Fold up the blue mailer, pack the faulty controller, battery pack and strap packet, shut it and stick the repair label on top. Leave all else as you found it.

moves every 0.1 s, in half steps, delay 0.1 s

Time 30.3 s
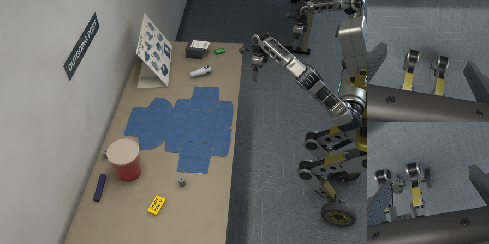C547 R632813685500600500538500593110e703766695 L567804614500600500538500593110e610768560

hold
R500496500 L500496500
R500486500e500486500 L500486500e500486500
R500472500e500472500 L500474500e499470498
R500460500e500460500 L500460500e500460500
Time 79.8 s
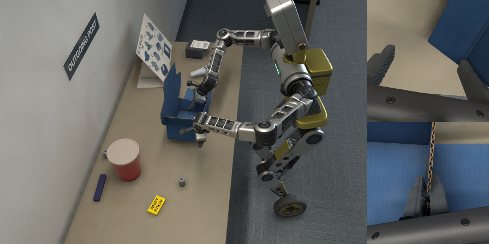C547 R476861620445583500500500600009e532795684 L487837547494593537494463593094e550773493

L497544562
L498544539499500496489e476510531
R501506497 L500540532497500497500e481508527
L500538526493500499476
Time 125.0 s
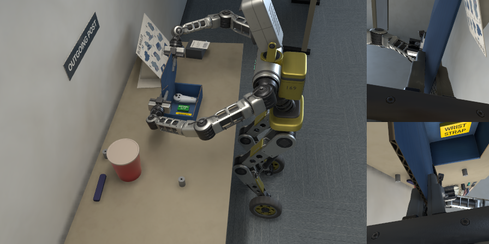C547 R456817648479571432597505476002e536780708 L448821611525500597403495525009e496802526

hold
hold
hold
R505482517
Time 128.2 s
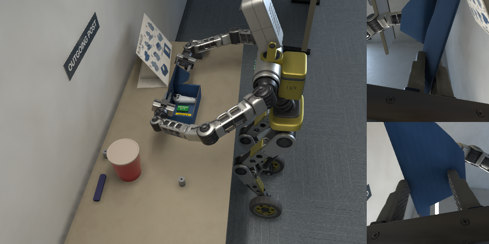C547 R468825650475500403591534476055e554815713 L453822609523501597409466522009e500804517

R524518480510496535500 L530516505510500535500
R524520480510496535500e512510502 L530518505510500535500
R522522480509496533500 L528520506510500535500
R520524481509496533500 L528520506510500535500
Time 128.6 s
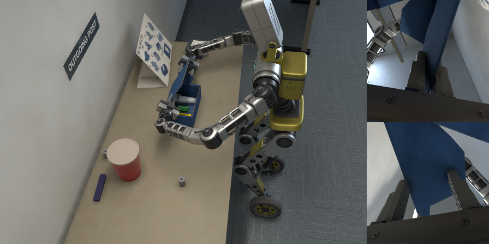C547 R473829649475500403579557479055e558817714 L459825607523501597420444520009e503806513

R518524480510496535500 L526522505511500534500
R518518491509496529500 L522520506510500530500
R516508517506496515500 L514512509
R505486535509496507500
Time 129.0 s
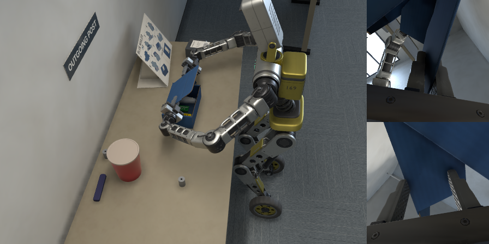C547 R477834649476500403565574484055e560820714 L463829607524501597435426517009e505809512

R483454533525492509500
R468426517538486515500 L500500500503500501500
R461416509543484517500
R465422505545486516460
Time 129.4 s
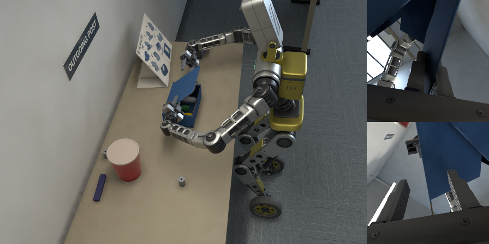C547 R473823654482517403559580503055e553808716 L463829608523501597435426517009e506809512

R476430494543486515460
R491444473540486514466
R513460445537488513500e478444498
R529470426536488514500e487448501
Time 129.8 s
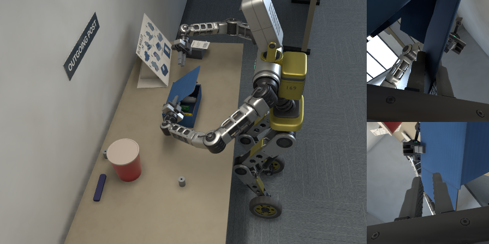C547 R469809651488544411548581534000e545795715 L463829608523501597435426517009e506809512

R536476417536488514500
R537476414536488514500
R539476415533488513500
R536480417533488513500
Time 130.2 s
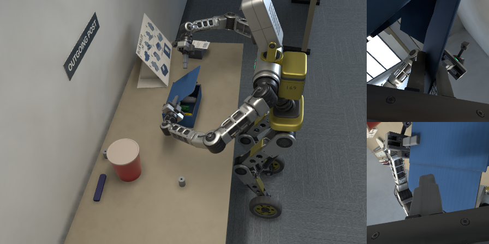C547 R477804633490565425536573558000e540784712 L463829608524501597435426517009e505809512

R526490414533490513500
R516502412533490513500
R505516410530490512500
R497520423525490509500
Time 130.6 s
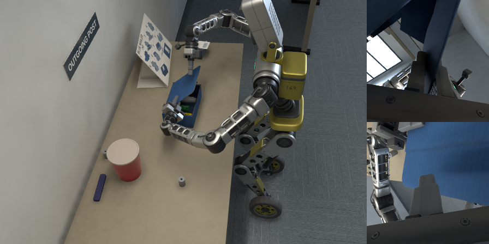C547 R482803615488580442524559577000e530775700 L463829608524501597435426517009e506809512

R496514458
R500504489
R501500502500500500500
hold
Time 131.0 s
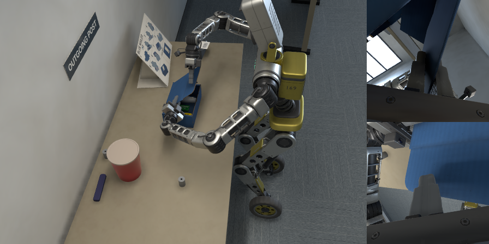C547 R482805607488585449520553582000e527773695 L463829608523501597435426517009e506809512

hold
R511516500
R523534497500498500500
R526546496500500504500e509514516
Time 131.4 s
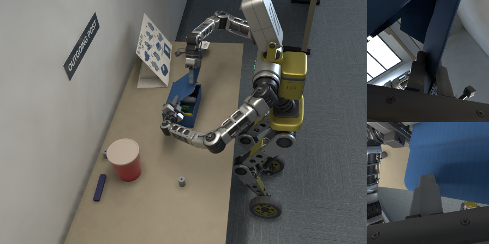C547 R484808607488585449519553583000e527774696 L464830608523501597435426517009e506809512

R524550495501504508500e508510514
R516554498505510513500e507508512
R508558499507512517500e506506510
R501554502506512519500
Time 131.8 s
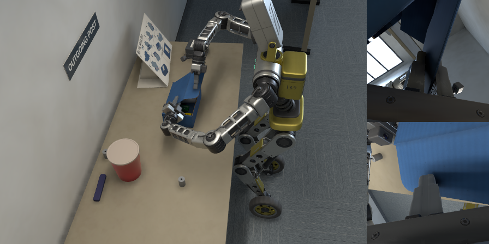C547 R488818606476584451519553583000e529776699 L464830608524501597436425516009e506809512

R493548503506512521500
R487548505506514521500 L500496500
R481550506506514519500 L502498499503500501500
R479550506505514517500 L504502499504500505500
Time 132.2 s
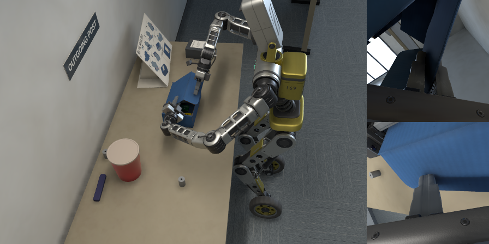C547 R485826606460581456518554583000e529778699 L464830608523501597436425516009e506810512

R477546507506512515500 L506506500506500509500
R485540506504508509500 L510510498506500515500
R491536504 L512514497507502519500
R498528501 L514518497508502520500
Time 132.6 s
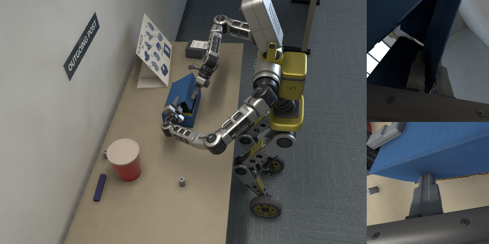C547 R482835607450578461519553582000e528783698 L465832607522501597445418514009e507811511

R502518499 L514520499507502523500
R506512500 L514522499508502525500e514528503
R506512500 L513522499508502525500e517536506
R504512500 L513522499509502522500e523542508
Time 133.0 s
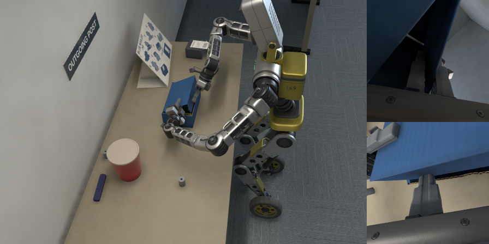C547 R483838607450578461519553583000e528785697 L467835607523502597458410511009e510816511

R506504500 L510520498507502519500e522546513
R510470498500498496500 L508514499504502511500e517534510
R510438503498494490500
R493444526498494490500
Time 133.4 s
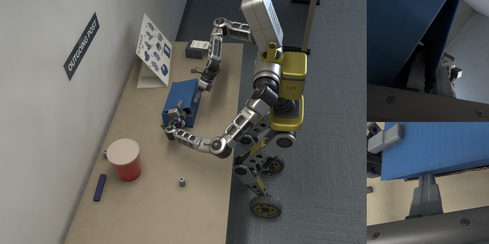C547 R485835607452579461519553583000e528781698 L468838607523502597468406509009e513822512

R471476552
R454502563
R451516556
R468514534
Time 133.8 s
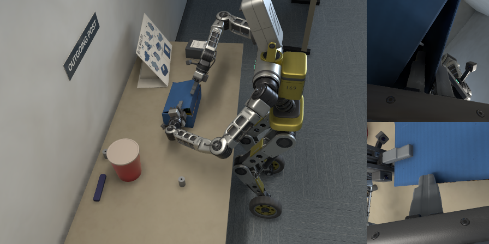C547 R479830617456580459519553583000e533780705 L468838607523502597468406509009e513822512

R490506513
hold
hold
L499500498501500497511
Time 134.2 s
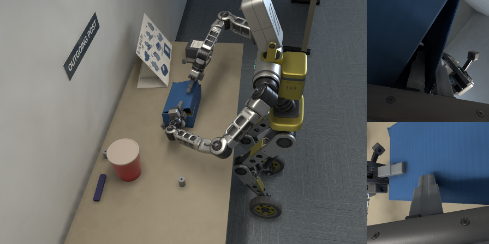C547 R476832620456580459519553583000e534781706 L468838607523502597468406509009e513822512

L496498491e505508502
L487496458501500497500e515514494
L480498424e519508484
R500502500 L476500402
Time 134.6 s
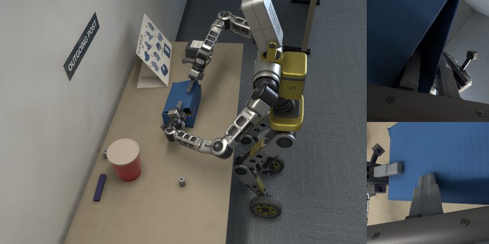C547 R476832620456580459519553583000e534781706 L467838601523501597467406509020e515823511

R500504500 L476498406
R506518498 L485498441
R511534496
R511542496 L500500500
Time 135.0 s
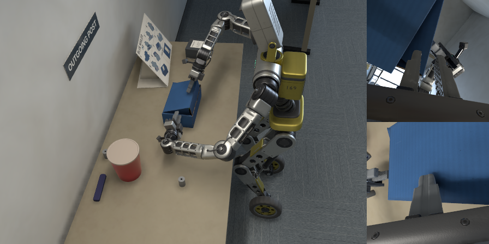C547 R477835619456580459519553583000e534782706 L463838585523501597467406509020e516821508

R509542496
R507536497500500500500e500514500
R506528498
R504520499
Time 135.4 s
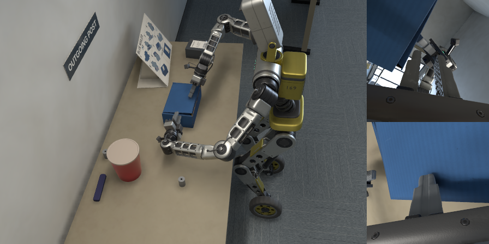C547 R479842619455580459519553583000e534786706 L463838585523501597467406509020e516821508

R502516499 L500496504496500501480
R502510499 L498480527474502515500
R503498501 L498462548450504531500
R504468509501506497500 L498456559438504538500
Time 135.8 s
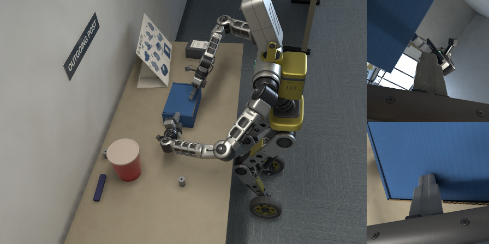C547 R479844619456580459519553583000e534787705 L463835589524515596474406521000e513815506

R504442522504516494500 L496462560438504538500
R513458544511538485500 L493474563439504542500
R522490567517558474500 L491488570440504543500
R527508580520570470500e496468495 L489506575441504545500
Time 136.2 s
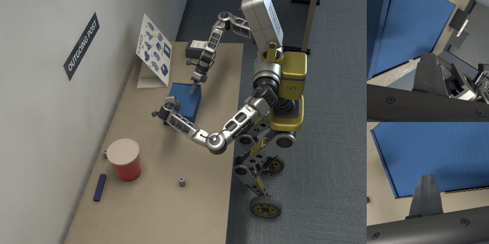C547 R482837628457587477545543578000e534780706 L461828604513566574504425566000e503802511

R533510582520572470530 L486518572447502545500e448450579
R534510581520572468500 L490516545466502529500e469466553
R536510580520572468500 L495504515487500511500
R537512578522572468500
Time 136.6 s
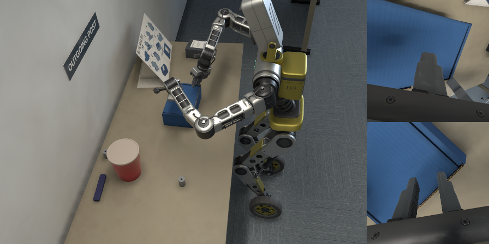C547 R488839643471595506583522552030e533775705 L460831615498584554519447583000e496795523

R539510577518572469500
R540508572504572468500
R540508568491572467500
R539508564484570465500
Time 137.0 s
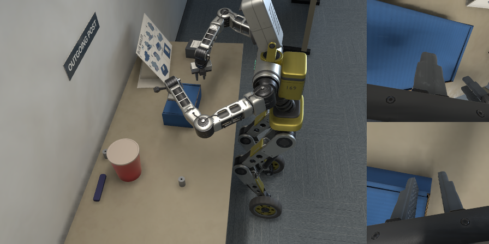C547 R497841661506598519600494496030e536777708 L459830614498584554519447583000e496795522

R540508562482570466500
R538508562483572468500
R538508562483572468500
R536506563483570468500
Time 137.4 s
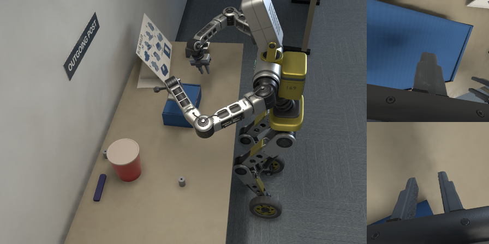C547 R505842672532595499584471454030e546781717 L459830614498584554519447583000e496795522

R534504564482570471500
R528504560474568484500
R521506554467568504500
R517506554464566517500
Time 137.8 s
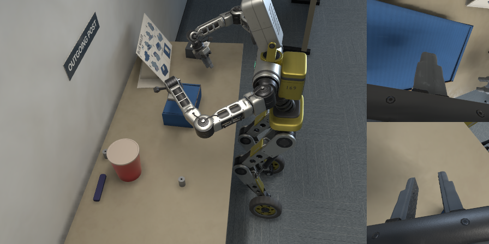C547 R511843685537586464547449427030e563785726 L459831614498584554519447583000e496795522

R513504555462566519500
R512502558463566521500
R512502562461568522500
R513502566461568522500
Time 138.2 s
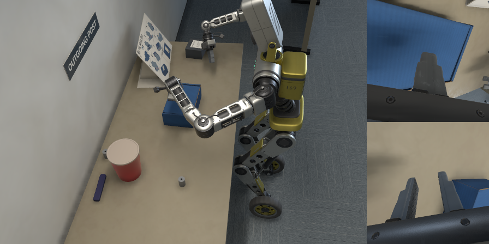C547 R514844699493571430515431429030e588787731 L459831614498584554519447583000e496795522

R513500570463568521500
R511498571463566521500
R512498573461566522500
R513498577461568522500
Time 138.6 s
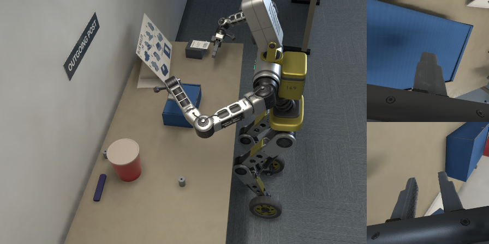C547 R517844714448545428496414449030e604784730 L459831614498584554519447583000e496795522

R515498580461568522500
R515496582462568524500
R515498582462568524500e519502494 Le502500499
R516498584461568522500
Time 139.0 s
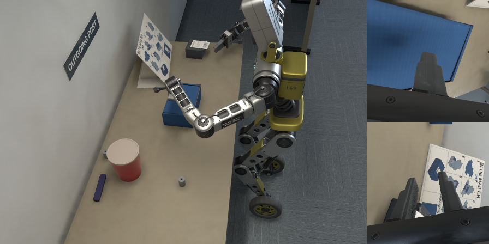C547 R521844731412517455492403478030e611782729 L459831614498584554519447583000e496795522

R511502582463566521500
R492528566474548515500
R470544544485528510500
R471534520493512505500
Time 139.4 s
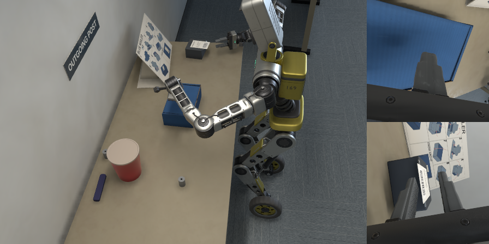C547 R520847744401501485499400498030e604787730 L459830614498584554519447583000e496795522

hold
hold
hold
R479498502
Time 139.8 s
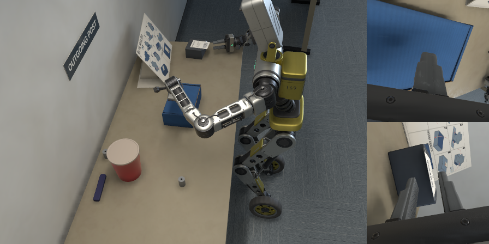C547 R518850746401500488500400499030e602788730 L459830614498584554519447583000e496795522

R463498504497500499500
R455498505
R459498506
R473498502
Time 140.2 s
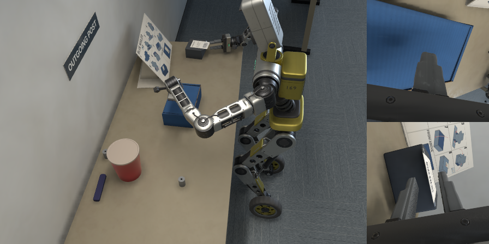C547 R511850747401500488500400501030e598790731 L459831614498584554519447583000e496795522

hold
R498498501
R500498500500500500470
hold
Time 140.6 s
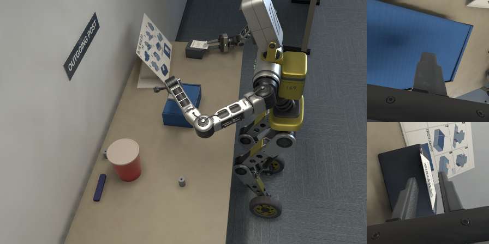C547 R508850747401500488500400501030e597790731 L459830614498584554519447583000e496795522

hold
hold
hold
hold
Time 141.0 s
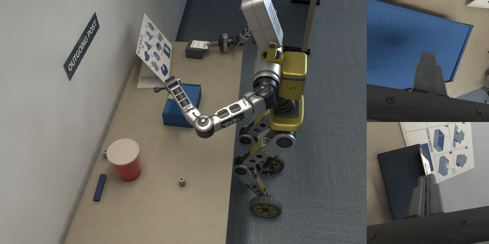C547 R508850747401500488500400500000e597790731 L459831614498584554519447583000e496795522

R505462496
R507428484
R500434451
R485466418499498498500
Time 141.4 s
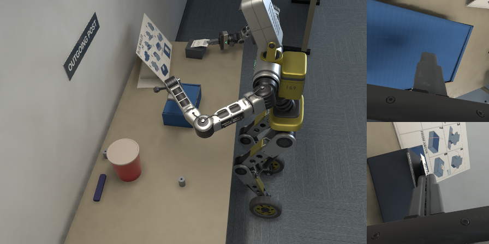C547 R509840745401500488500400500000e607785730 L459830614498584554519447583000e496795522

R475486400499496496500
R476492396
R474492392499498496500
R474494392499496496500
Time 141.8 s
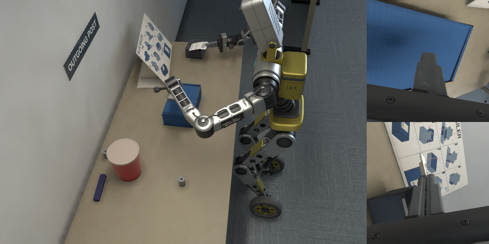C547 R504837723401502487498400501000e609784729 L459831614498584554519447583000e496795522

R474494392500496496500
R475494394
R474492392499498496500
R473492394499496496500
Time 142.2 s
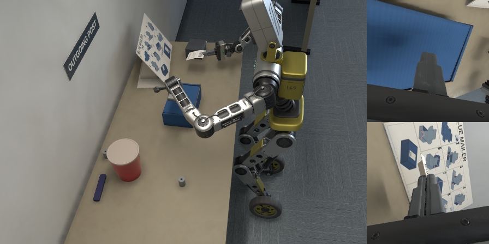C547 R498835698401505485494400502000e602787731 L459831614498584554519447583000e496795522

R475494394e436524506
R475494394501498497500e424524504
R473492394500498496500e413526498
R475492394499498496500e406532490 L500500500
